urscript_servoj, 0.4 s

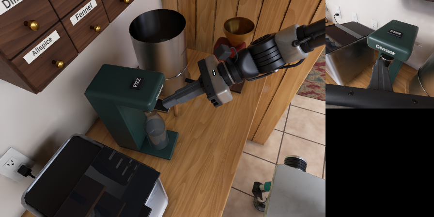R joints 43 29 36 109 88 27 -127, 668 19 288, 74 48 -47, 54 -84 0, 0. Torso joints 287. Camera 467 317 759, 35 -47 -81, -88 -46 -12
servoj([0.7569, 0.5005, 0.6332, 1.9089, 1.5432, 0.4688, -2.2139])
rq_move(255)
set_torso([0.287])

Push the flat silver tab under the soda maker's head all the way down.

servoj([0.7550, 0.5664, 0.6338, 1.9258, 1.6478, 0.4548, -2.3689])
